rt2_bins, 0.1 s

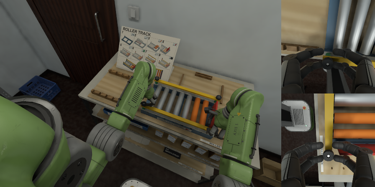R 503 -172 985, -1 8 -100, 100 4 0, 18, tips 19 -17 130, 18 16 130, -18 20 132, -18 -19 131. L 520 192 979, 8 1 -100, 9 -100 0, 18, tips 19 17 131, 18 -17 130, -18 -20 132, -18 19 132. Base. Head 24 52. Camera 102 31 1630, 56 25 -79, 41 -91 0

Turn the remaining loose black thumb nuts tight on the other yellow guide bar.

0 131 127 128 128 127 86 218 128 128 128 128 128 128 128 127 128 128 129 128 127 125 128 129 128 86 218 128 128 128 128 128 128 128 128 128 128 128 128 128 128 128 128 128
